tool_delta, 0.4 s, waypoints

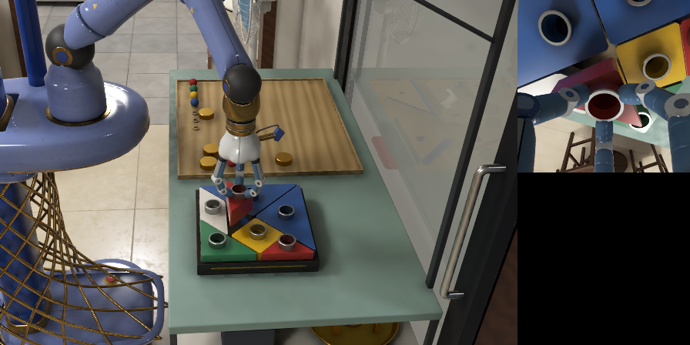R -4 824 1102, 0 100 0, -4 0 -100, 30, tips 0 -23 145, 21 12 145, -20 12 145. Base. Camera 1796, 3 58 82, 100 -5 0

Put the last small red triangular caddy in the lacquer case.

R501499506499499505486t500523488i472484482m528483481
